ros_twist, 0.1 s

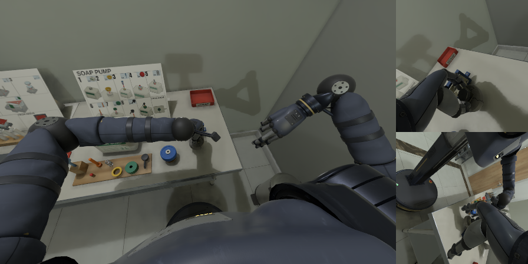R 313 -340 1003, 31 14 -94, -41 91 0, 96, tips 15 -12 123, 24 105 124, 6 106 125, -10 40 66, -21 39 60. L 439 -104 900, 0 1 -100, -85 53 0, 39, tips 14 -20 124, 24 -73 126, 6 -74 125, -10 -39 65, -21 -39 58. Base. Head -16 55. Camera 119 -20 1416, 55 -16 -82, -27 -96 0

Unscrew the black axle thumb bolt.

right_twist: {linear: {x: 0.000, y: 0.000, z: 0.000}, angular: {x: 0.00, y: 0.00, z: 0.00}}
right_gripper: {position: 0.096}
right_thumb: {thumb_x: 0.000, thumb_y: 0.000, thumb_z: 0.000}
right_index: {index_x: 0.000, index_y: 0.000, index_z: 0.000}
right_middle: {middle_x: 0.000, middle_y: 0.000, middle_z: 0.000}
right_ring: {ring_x: 0.000, ring_y: 0.000, ring_z: 0.000}
right_little: {little_x: 0.000, little_y: 0.000, little_z: 0.000}
left_twist: {linear: {x: -0.004, y: 0.006, z: 0.001}, angular: {x: 0.01, y: 0.03, z: -1.74}}
left_gripper: {position: 0.038}
left_thumb: {thumb_x: 0.000, thumb_y: 0.000, thumb_z: 0.000}
left_index: {index_x: 0.000, index_y: 0.000, index_z: 0.000}
left_middle: {middle_x: 0.000, middle_y: 0.000, middle_z: 0.000}
left_ring: {ring_x: 0.000, ring_y: 0.000, ring_z: 0.000}
left_little: {little_x: 0.000, little_y: 0.000, little_z: 0.000}
cmd_vel: {linear: {x: 0.000, y: 0.000}, angular: {z: 0.00}}
head: {pan: 0.00, tilt: 0.00}
